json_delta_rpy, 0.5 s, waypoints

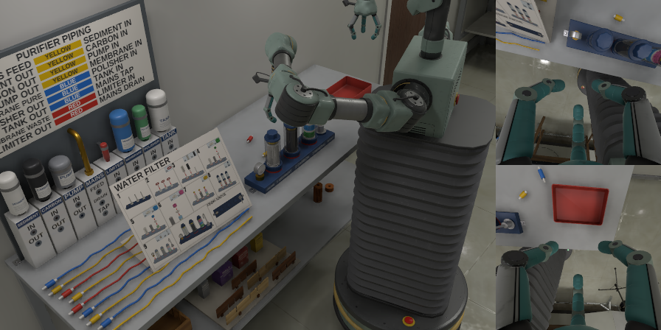R 352 -430 1128, 0 0 -100, -67 -75 0, 70, tips 0 -43 147, 37 21 147, -37 21 146. L 418 242 1116, 0 0 -100, 47 -88 0, 48, tips 0 32 146, 27 -16 146, -28 -16 147. Base. Camera -178 1556 2017, 39 -69 -60, -89 -45 -6

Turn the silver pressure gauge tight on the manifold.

{"right": {"position": {"x": 0.6, "y": 0.0, "z": -0.2}, "thumb": {"thumb_x": 0.0, "thumb_y": -0.1, "thumb_z": -0.2}, "index": {"index_x": 0.5, "index_y": 0.1, "index_z": -0.1}, "middle": {"middle_x": -0.1, "middle_y": 0.5, "middle_z": -0.1}}, "left": {"position": {"x": -12.8, "y": -0.7, "z": 14.4}, "rotation": {"roll": 0.0, "pitch": 0.4, "yaw": 0.0}, "thumb": {"thumb_x": 0.0, "thumb_y": -0.1, "thumb_z": -0.2}, "index": {"index_x": -0.1, "index_y": 0.1, "index_z": 0.1}, "middle": {"middle_x": -0.1, "middle_y": -0.1, "middle_z": 0.5}}, "base": {"forward": 0.0, "left": 0.2, "turn_left": 0.0}}
